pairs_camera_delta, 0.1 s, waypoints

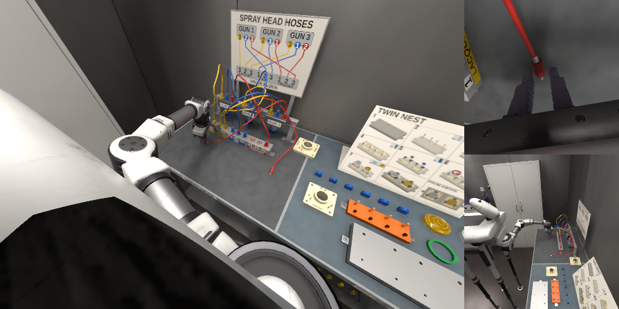R -152 -80 821, -10 55 83, -26 79 -56, 22. Base. Camera 596, 0 -67 -75

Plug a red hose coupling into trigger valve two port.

position x=+5 y=+5 z=+9 rotation rx=-0.5 ry=+2.8 rz=-0.7 | base forward=-1 left=+0 turn_left=+0.0
